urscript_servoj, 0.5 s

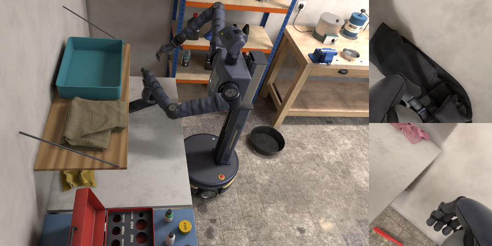R joints 14 121 -48 127 52 -10 55, 395 -441 895, 9 1 -100, 99 10 9, 55, tips 15 12 124, 21 82 125, 4 82 125, -13 82 122, -27 84 109. L joints 71 3 -75 73 73 -97 84, 481 -80 838, -64 -20 -74, -71 -23 67, 3, tips 16 -39 123, 21 -57 124, 4 -57 125, -13 -53 122, -28 -55 109. Torso joints 630. Base. Camera 598 1382 2204, -17 -66 -73, -99 10 13
servoj([0.2421, 2.1041, -0.8369, 2.2145, 0.9099, -0.1731, 0.9550]) # right
rq_move(109) # right
set_thumb([0.015, 0.012, 0.124]) # right
set_index([0.021, 0.082, 0.125]) # right
set_middle([0.004, 0.082, 0.125]) # right
set_ring([-0.013, 0.082, 0.122]) # right
set_little([-0.027, 0.084, 0.109]) # right
servoj([1.2351, 0.0599, -1.3169, 1.2789, 1.2659, -1.6947, 1.4707]) # left
rq_move(247) # left
set_thumb([0.016, -0.039, 0.123]) # left
set_index([0.021, -0.057, 0.124]) # left
set_middle([0.004, -0.057, 0.125]) # left
set_ring([-0.013, -0.053, 0.122]) # left
set_little([-0.028, -0.055, 0.109]) # left
set_torso([0.630])
set_base([0.000, 0.000, 0.0000])

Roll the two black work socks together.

set_index([0.021, 0.082, 0.126]) # right
servoj([1.2498, 0.0634, -1.3039, 1.2721, 1.2740, -1.7088, 1.4797]) # left
rq_move(255) # left
set_thumb([0.016, -0.048, 0.120]) # left
set_index([0.020, -0.051, 0.122]) # left
set_middle([0.004, -0.054, 0.124]) # left
